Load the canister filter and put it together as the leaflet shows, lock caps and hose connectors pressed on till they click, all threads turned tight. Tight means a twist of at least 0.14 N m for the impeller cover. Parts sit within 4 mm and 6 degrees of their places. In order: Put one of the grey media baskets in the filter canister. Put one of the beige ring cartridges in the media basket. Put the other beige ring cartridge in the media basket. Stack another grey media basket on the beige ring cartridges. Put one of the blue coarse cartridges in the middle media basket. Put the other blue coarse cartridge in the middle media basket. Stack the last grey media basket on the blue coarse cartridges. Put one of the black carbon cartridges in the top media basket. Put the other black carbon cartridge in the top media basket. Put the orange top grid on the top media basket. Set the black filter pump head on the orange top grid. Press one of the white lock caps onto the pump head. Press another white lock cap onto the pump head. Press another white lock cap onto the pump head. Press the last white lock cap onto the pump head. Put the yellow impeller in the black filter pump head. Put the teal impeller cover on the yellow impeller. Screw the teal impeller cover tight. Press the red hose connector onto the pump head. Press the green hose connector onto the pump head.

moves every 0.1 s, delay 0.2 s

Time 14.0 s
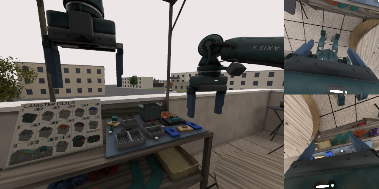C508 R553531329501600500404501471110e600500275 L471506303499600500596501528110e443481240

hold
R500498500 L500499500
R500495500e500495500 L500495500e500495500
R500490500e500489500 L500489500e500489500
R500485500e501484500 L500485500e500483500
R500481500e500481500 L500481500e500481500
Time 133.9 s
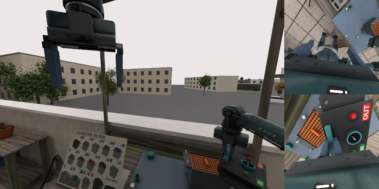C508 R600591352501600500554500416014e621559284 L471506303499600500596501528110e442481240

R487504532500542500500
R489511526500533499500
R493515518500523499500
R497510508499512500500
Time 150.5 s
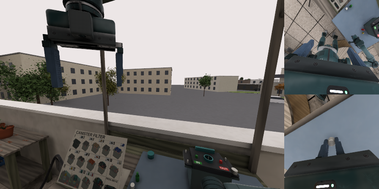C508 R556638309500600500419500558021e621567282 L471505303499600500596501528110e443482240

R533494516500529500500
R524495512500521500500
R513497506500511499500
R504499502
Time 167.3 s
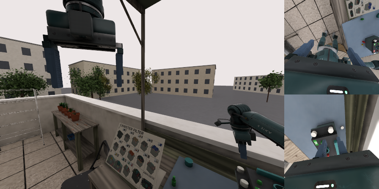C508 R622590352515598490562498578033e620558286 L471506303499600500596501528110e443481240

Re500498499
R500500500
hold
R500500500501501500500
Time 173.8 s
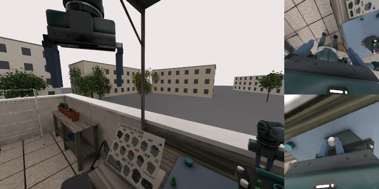C508 R650607351502600500565499424022e622558282 L471505303499600500596501528110e443481240

R512472468499540501500
R513486467500543501500
R513499467500543500500e510496467
R513516467499543500500
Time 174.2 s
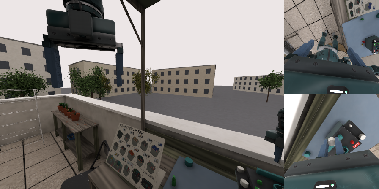C508 R655591338501600500514500401022e626553272 L471505303499600500596501528110e443481240

R512529469499541501500
R510530474500534500500
R507524480500525500500
R504513489500514500500
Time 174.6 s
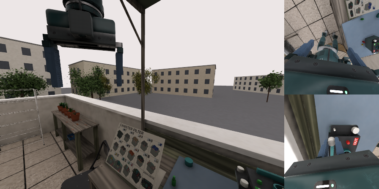C508 R660601323501600499448500415022e629550255 L471505303499600500596501528110e443482240

R501504497
hold
hold
R501504500
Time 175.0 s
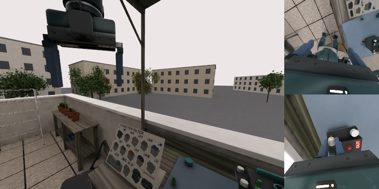C508 R661604320501600499438500422022e629549252 L471505303499600500596501528110e443482240

R501509501
R500511501
R500511500
R500512499
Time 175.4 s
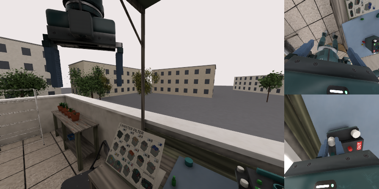C508 R662607320501600499438500421022e629550253 L471505303499600500596501528110e443482240

R500513500e500504499
R500513500
R500516501
R500517500
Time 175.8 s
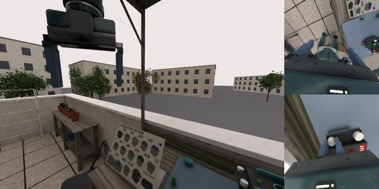C508 R662611320502600500438501422022e630550253 L471505303499600500596501528110e443482241

R500515500
R500511500
R500507500
R500502500
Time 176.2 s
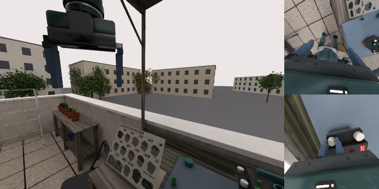C508 R662611320502600500438502422022e630551253 L471506303500600500596500528110e443481241

R500499500
R500498500
hold
hold
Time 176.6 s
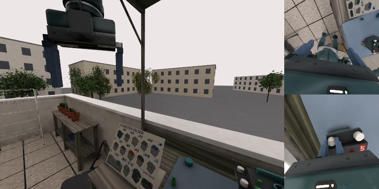C508 R662611320501600500438501422022e629550252 L471505303499600500596501528110e443481240

R500498500500500501511
hold
R500498500499500500500
hold
hold
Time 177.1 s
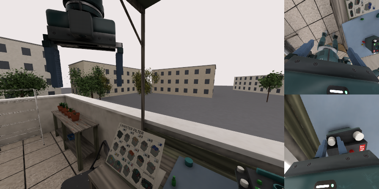C508 R662611320501600500438501422033e629550252 L471505303499600500596501528110e443482240

hold
hold
R500481500
R500462500
R500459500
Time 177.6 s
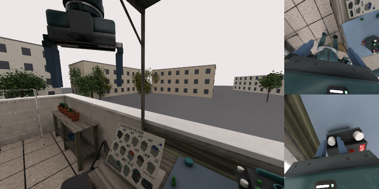C508 R662611320501600499438500422033e629550253 L471505303499600500596501528110e443482240

R500466500
R500480500
hold
hold
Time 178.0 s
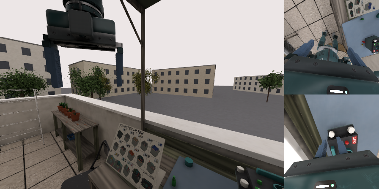C508 R662594320501600499438500422033e629549253 L471505303499600500596501528110e443482240

hold
hold
B504503498
B510509495
B518515491
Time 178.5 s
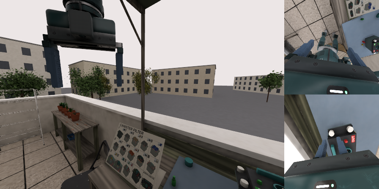C508 R662593320501600499438500422033e629549254 L471505303499600500596501528110e443482240

B525521487
B530525485
B534529483
B538531481
